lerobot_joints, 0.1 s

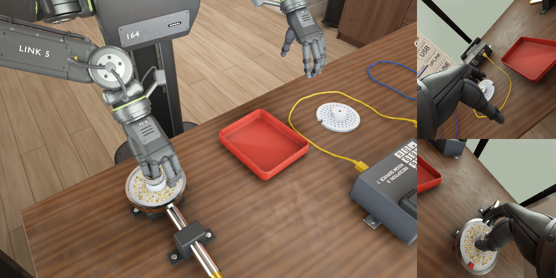R joints 117 45 -122 118 63 -55 74, 520 -140 86, 0 0 -100, 99 16 -1, 41, tips 12 13 105, 20 65 106, 5 66 105, -8 34 55, -18 33 50. L joints 87 79 -76 143 65 -81 65, 405 246 128, 0 0 -100, -100 0 0, 81, tips 13 10 103, 18 -89 104, 3 -90 105, -11 -90 102, -24 -88 86. Torso joints 564. Camera 883 -216 538, -63 29 -72, 46 89 -4
{"right_j1.pos": 116.6, "right_j2.pos": 45.1, "right_j3.pos": -122.1, "right_j4.pos": 118.2, "right_j5.pos": 63.3, "right_j6.pos": -54.9, "right_j7.pos": 74.5, "right_grip.pos": 50, "right_thumb_x.pos": 12.2, "right_thumb_y.pos": 12.5, "right_thumb_z.pos": 104.8, "right_index_x.pos": 20.3, "right_index_y.pos": 65.1, "right_index_z.pos": 105.5, "right_middle_x.pos": 5.2, "right_middle_y.pos": 66.4, "right_middle_z.pos": 105.4, "right_ring_x.pos": -8.2, "right_ring_y.pos": 33.8, "right_ring_z.pos": 55.3, "right_little_x.pos": -18.1, "right_little_y.pos": 32.6, "right_little_z.pos": 49.7, "left_j1.pos": 86.6, "left_j2.pos": 78.9, "left_j3.pos": -75.6, "left_j4.pos": 143.2, "left_j5.pos": 65.0, "left_j6.pos": -81.0, "left_j7.pos": 65.3, "left_grip.pos": 100, "left_thumb_x.pos": 12.7, "left_thumb_y.pos": 10.4, "left_thumb_z.pos": 103.3, "left_index_x.pos": 17.7, "left_index_y.pos": -89.1, "left_index_z.pos": 104.2, "left_middle_x.pos": 3.4, "left_middle_y.pos": -89.6, "left_middle_z.pos": 105.2, "left_ring_x.pos": -10.5, "left_ring_y.pos": -90.1, "left_ring_z.pos": 102.1, "left_little_x.pos": -23.7, "left_little_y.pos": -87.9, "left_little_z.pos": 85.7, "t1.pos": 563.6}

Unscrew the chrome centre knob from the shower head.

{"right_j1.pos": 116.6, "right_j2.pos": 48.6, "right_j3.pos": -122.9, "right_j4.pos": 115.1, "right_j5.pos": 65.2, "right_j6.pos": -52.2, "right_j7.pos": 67.8, "right_grip.pos": 51, "right_thumb_x.pos": 11.6, "right_thumb_y.pos": 12.6, "right_thumb_z.pos": 104.8, "right_index_x.pos": 20.3, "right_index_y.pos": 65.5, "right_index_z.pos": 105.5, "right_middle_x.pos": 5.2, "right_middle_y.pos": 66.0, "right_middle_z.pos": 105.3, "right_ring_x.pos": -8.2, "right_ring_y.pos": 33.8, "right_ring_z.pos": 55.3, "right_little_x.pos": -17.8, "right_little_y.pos": 32.7, "right_little_z.pos": 48.9, "left_j1.pos": 86.6, "left_j2.pos": 78.8, "left_j3.pos": -75.6, "left_j4.pos": 143.2, "left_j5.pos": 65.0, "left_j6.pos": -81.1, "left_j7.pos": 65.4, "left_grip.pos": 100, "left_thumb_x.pos": 12.7, "left_thumb_y.pos": 10.4, "left_thumb_z.pos": 103.3, "left_index_x.pos": 17.7, "left_index_y.pos": -89.1, "left_index_z.pos": 104.2, "left_middle_x.pos": 3.4, "left_middle_y.pos": -89.6, "left_middle_z.pos": 105.2, "left_ring_x.pos": -10.5, "left_ring_y.pos": -90.1, "left_ring_z.pos": 102.1, "left_little_x.pos": -23.7, "left_little_y.pos": -87.9, "left_little_z.pos": 85.7, "t1.pos": 563.6}
